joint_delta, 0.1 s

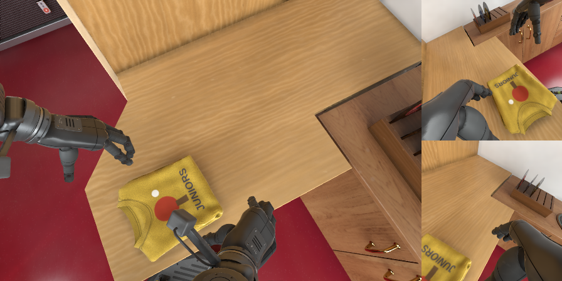R joints 99 27 -94 129 65 -101 147, 387 -53 1017, 10 30 -95, 75 -65 -13, 96, tips 15 -13 123, 21 105 124, 4 106 125, -12 107 122, -28 104 102. L joints 65 51 -44 99 97 -93 -4, 428 221 1041, -34 -2 -94, -57 80 19, 96, tips 15 12 123, 21 -101 126, 4 -106 125, -13 -107 122, -28 -105 102. Torso joints 313. Base. Camera 361 -37 1532, 32 11 -94, 22 -97 -3

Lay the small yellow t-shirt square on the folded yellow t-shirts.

R504522511510518502492500t500500500i500500500m500500500r500500500l500500500 L492551509524526483494500t500500500i500496498m500501500r500500500l500500500 T501 B500500500
